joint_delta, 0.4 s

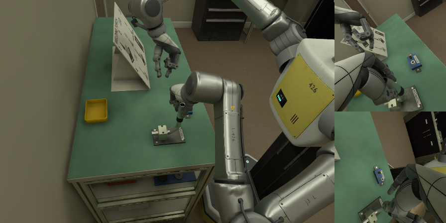R joints 116 53 -118 80 -33 89 -7, 584 -133 218, 10 48 -87, -84 -42 -33, 9, tips 16 32 134, 16 68 135, 7 47 81, -11 43 71. L joints 63 40 -42 128 76 -81 20, 521 -1 155, 0 0 -100, -31 95 0, 16, tips 16 -33 134, 26 -65 136, 6 -65 135, -11 -45 62. Torso joints 652. Base. Camera 638 488 688, -9 -67 -74, -100 5 8

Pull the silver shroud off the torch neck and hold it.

R500500500500500500500501t500500500i500501500m500500500r500500500 L509502506498510496503485t503469488i497516494m499513494r500499499 B500500500
